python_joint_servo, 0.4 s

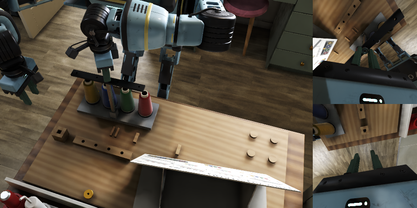R joints 130 31 -87 81 99 -101 -40, 573 -180 233, 0 0 -100, 100 3 0, 33. L joints 144 18 -93 98 115 -90 21, 444 25 266, 0 -2 -100, -85 -52 1, 20. Torso joints 385. Base. Camera 985 360 966, -56 -17 -81, -30 95 0
right.servo_j([2.275, 0.540, -1.511, 1.416, 1.724, -1.757, -0.701])
right.gripper.move(0.033)
left.servo_j([2.512, 0.312, -1.626, 1.712, 2.001, -1.577, 0.372])
left.gripper.move(0.020)
torso.move(0.385)
base.move(0.000, 0.000, 0.000)

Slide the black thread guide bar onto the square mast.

right.servo_j([2.276, 0.540, -1.511, 1.416, 1.725, -1.758, -0.700])
left.servo_j([2.520, 0.313, -1.649, 1.720, 2.005, -1.555, 0.370])
left.gripper.move(0.000)
